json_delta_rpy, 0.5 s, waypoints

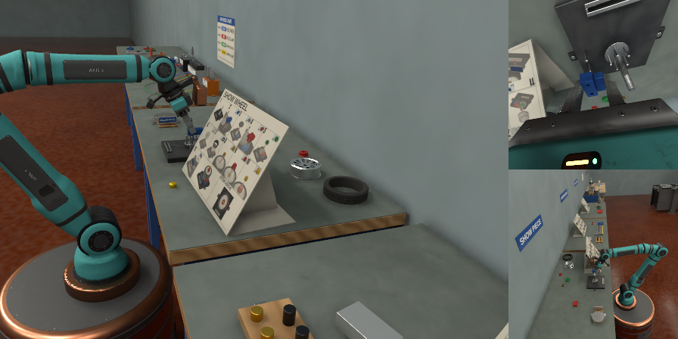R 366 153 112, 40 15 -91, -33 95 1, 38. Base. Camera 583 -1157 535, 0 92 -40, 100 1 4

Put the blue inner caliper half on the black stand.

{"arm": {"position": {"x": -1.9, "y": -2.2, "z": -26.5}, "rotation": {"roll": 0.1, "pitch": -0.2, "yaw": 1.3}, "grip": 0.25}}
